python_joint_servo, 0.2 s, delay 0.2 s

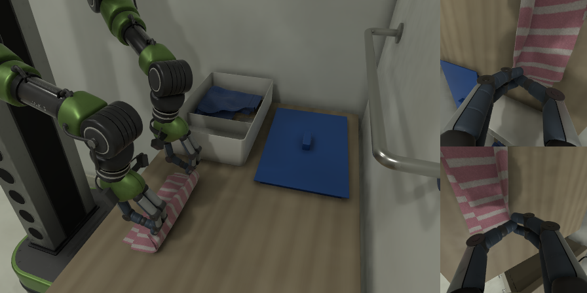R joints 6 3 77 0 -93 -9, 503 -255 56, 45 5 -89, 89 2 45, 0, tips 0 -3 140, 12 5 144, -12 5 144. L joints -35 17 58 9 -85 34, 500 -57 56, 45 -2 -89, -89 -2 -45, 0, tips 0 9 142, 12 7 142, -12 3 143. Torso joints 739. Base. Camera 785 -626 574, -28 76 -58, 94 34 -1
right.servo_j([0.112, 0.050, 1.335, -0.001, -1.616, -0.156])
right.gripper.move(0.000)
right.move_thumb(0.000, -0.003, 0.140)
right.move_index(0.012, 0.005, 0.144)
right.move_middle(-0.012, 0.005, 0.144)
left.servo_j([-0.619, 0.299, 1.008, 0.156, -1.477, 0.595])
left.gripper.move(0.000)
left.move_thumb(0.000, 0.009, 0.142)
left.move_index(0.012, 0.007, 0.142)
left.move_middle(-0.012, 0.003, 0.143)
torso.move(0.739)
base.move(0.000, 0.000, 0.000)

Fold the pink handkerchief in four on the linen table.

right.servo_j([0.101, 0.130, 1.171, -0.007, -1.549, -0.145])
right.move_thumb(0.000, 0.018, 0.127)
right.move_index(0.012, -0.014, 0.133)
right.move_middle(-0.012, -0.013, 0.133)
left.servo_j([-0.593, 0.397, 0.790, 0.169, -1.374, 0.548])
left.move_thumb(0.000, -0.015, 0.127)
left.move_index(0.012, 0.025, 0.131)
left.move_middle(-0.012, 0.022, 0.131)
